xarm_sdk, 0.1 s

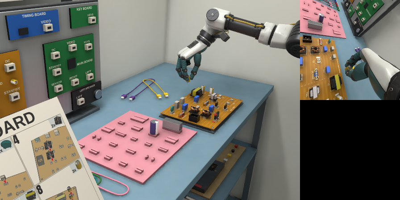R 492 -548 103, 0 0 -100, 89 45 0, 6, tips 14 34 124, 24 54 126, 7 57 125, -10 42 56, -22 42 51. Base. Camera 420 589 489, 17 -90 -40, -98 -20 3
arm.set_servo_cartesian([492.1, -547.6, 102.8, 179.9, 0.3, 116.9])
arm.set_gripper_position(56)
arm.move_thumb(13.7, 33.8, 124.2)
arm.move_index(24.4, 53.5, 126.0)
arm.move_middle(6.5, 56.7, 125.1)
arm.move_ring(-9.9, 42.3, 56.0)
arm.move_little(-21.7, 41.7, 50.5)
base.move(0.0, 0.0, 0.0)

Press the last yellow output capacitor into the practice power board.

arm.set_servo_cartesian([440.1, -571.1, 98.7, 180.1, -0.3, 125.9])
arm.set_gripper_position(0)
arm.move_thumb(18.5, 50.8, 118.2)
arm.move_index(21.5, 43.4, 121.9)
arm.move_middle(6.0, 49.2, 121.6)
arm.move_ring(-10.0, 43.2, 56.0)
arm.move_little(-20.9, 40.9, 51.1)
base.move(-0.1, 0.0, 0.0)
